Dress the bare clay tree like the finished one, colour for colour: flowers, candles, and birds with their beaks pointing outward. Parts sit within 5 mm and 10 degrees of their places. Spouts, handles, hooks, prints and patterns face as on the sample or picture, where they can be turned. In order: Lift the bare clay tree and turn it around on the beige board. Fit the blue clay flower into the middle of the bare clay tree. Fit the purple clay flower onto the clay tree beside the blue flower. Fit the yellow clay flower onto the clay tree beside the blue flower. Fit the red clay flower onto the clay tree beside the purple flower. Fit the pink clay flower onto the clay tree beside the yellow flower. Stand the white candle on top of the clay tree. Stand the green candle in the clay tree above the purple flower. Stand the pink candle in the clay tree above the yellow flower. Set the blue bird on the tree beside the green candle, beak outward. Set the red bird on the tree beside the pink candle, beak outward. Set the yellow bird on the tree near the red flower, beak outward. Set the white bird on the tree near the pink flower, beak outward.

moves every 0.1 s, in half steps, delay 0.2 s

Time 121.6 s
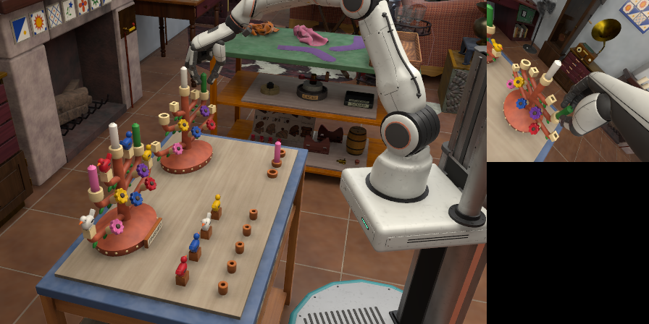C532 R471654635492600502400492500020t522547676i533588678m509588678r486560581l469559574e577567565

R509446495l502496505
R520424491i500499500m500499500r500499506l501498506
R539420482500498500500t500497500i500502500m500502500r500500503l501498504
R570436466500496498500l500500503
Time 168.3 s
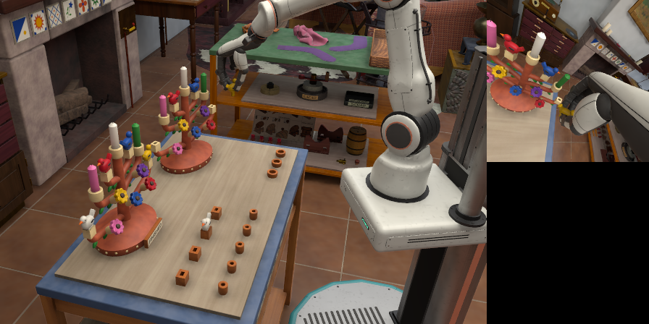C532 R492659639502600502418501557013t521550676i533584678m508584677r486561579l469560572e588558553

R438544533501490504500
R448540510502490502500
R462530500
R478516497502498502500
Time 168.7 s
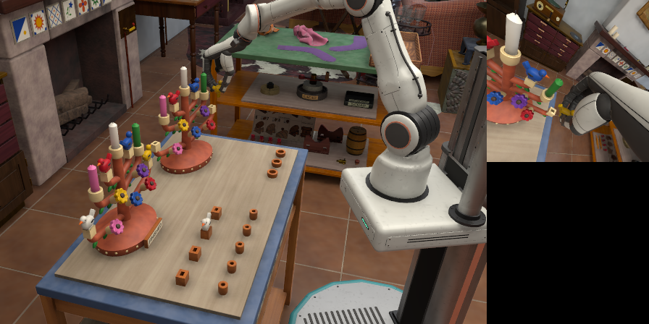C532 R481667648501600500414501551013t521550676i533584678m508584677r486561579l469560572e579565563

hold
hold
hold
hold
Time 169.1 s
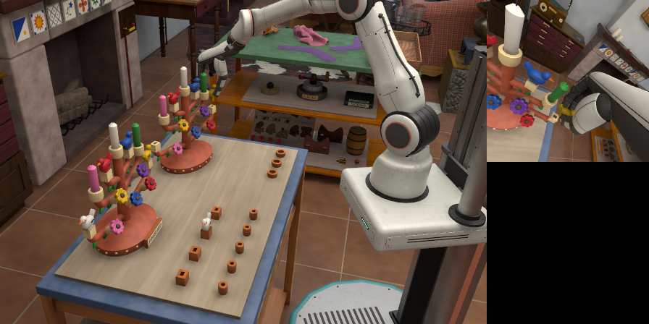C532 R477670648500600500413500549013t521550676i533584678m508584677r486561579l469560572e575569566

hold
R503496496
R503496494
hold
R500498498
